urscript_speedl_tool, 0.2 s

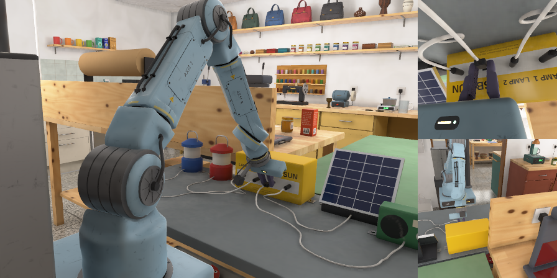R 182 313 968, 32 86 40, -77 -1 64, 17. Base. Camera 379, 0 18 98, 100 -2 0

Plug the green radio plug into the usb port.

speedl(in_tool([-0.026, -0.006, 0.015, 0.07, -0.01, 0.01]), a=5)
rq_move(255)
set_base([0.000, 0.000, 0.00])
